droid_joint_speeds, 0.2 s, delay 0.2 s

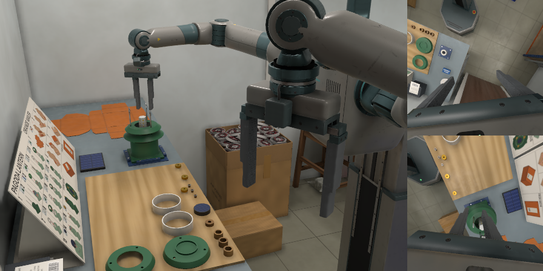R joints 106 72 -105 89 -86 90 -47, 563 -578 261, 0 -1 -100, 89 -45 1, 40. L joints 126 72 -100 106 -72 110 -111, 478 477 438, 0 0 -100, -54 84 0, 128. Torso joints 764. Base. Camera 748 1001 770, -24 -90 -38, -96 27 -2

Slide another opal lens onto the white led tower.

[-0.17, -0.22, -0.11, 0.36, -0.09, -0.29, 0.58, 0.43, 0.00, 0.00, 0.00, 0.00, 0.00, 0.00, 0.00, 0.00, 0.001, 0.000, 0.000, 0.00]
